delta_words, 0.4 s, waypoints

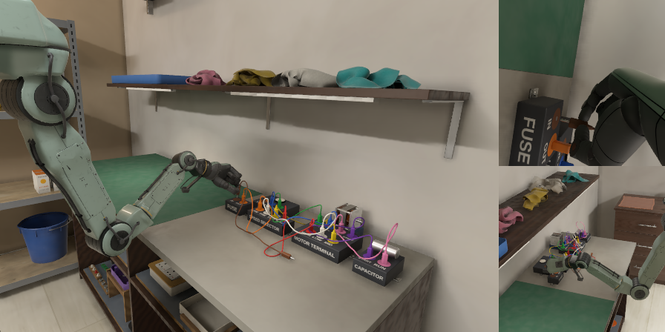R -22 389 1136, 83 55 -11, 17 -6 98, 0, tips 22 44 128, 26 69 131, 8 54 75, -14 51 67. Base. Camera 468, 1 25 97, 100 -3 0

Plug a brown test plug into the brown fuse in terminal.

R left 6 tipaway 2 tipright 11t503514493i501487492m500500500r500500500 B500500500
